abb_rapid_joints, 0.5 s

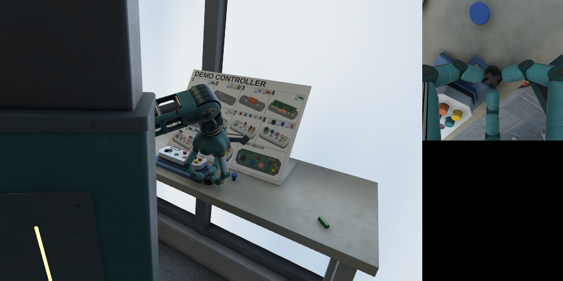R joints 78 -15 120 29 -78 133, 184 -240 12, 0 0 -100, -86 50 0, 28, tips 0 -22 136, 19 11 137, -20 12 136. Torso joints 660. Base. Camera -400 -141 376, 91 -15 -38, -14 -99 6
MoveAbsJ [78.2,-14.7,120.5,29.2,-78.2,133.0], vmax, fine, tool0;
g_MoveTo 28.1;
Set_thumb [0.0,-21.6,136.4];
Set_index [19.4,11.2,136.6];
Set_middle [-20.0,11.5,136.3];
Set_torso [659.7];
Set_base [0.0,0.0,0.0];

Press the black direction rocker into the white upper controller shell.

g_MoveTo 16.3;
Set_thumb [0.0,-18.8,136.5];
Set_index [14.4,8.9,136.8];
Set_middle [-12.6,7.6,136.4];
